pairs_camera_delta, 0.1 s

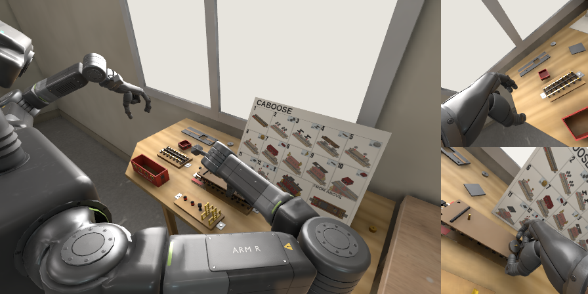R 57 137 747, 2 82 58, 64 -45 62, 24, tips 16 20 107, 16 75 107, 6 43 69, -9 40 60, -21 40 54. L -326 -139 912, 3 83 56, -64 45 -62, 60, tips 15 -9 124, 24 -84 125, 7 -84 126, -10 -40 66, -21 -39 60. Base. Camera 586, -3 -82 -56

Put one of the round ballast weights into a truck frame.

R: position x=+0 y=-1 z=-1 grip=-1 thumb thumb_x=+0 thumb_y=+1 thumb_z=-1 index index_x=+0 index_y=-1 index_z=+0 middle middle_x=+0 middle_y=+0 middle_z=+5 ring ring_x=+0 ring_y=+0 ring_z=+2 little little_x=+0 little_y=+0 little_z=+4 | L: position x=+0 y=+0 z=+0 thumb thumb_x=+0 thumb_y=+0 thumb_z=+0 index index_x=+0 index_y=+0 index_z=+0 middle middle_x=+0 middle_y=+0 middle_z=+0 ring ring_x=+0 ring_y=+0 ring_z=+0 little little_x=+0 little_y=+0 little_z=+0 | base forward=+0 left=+0 turn_left=+0.0
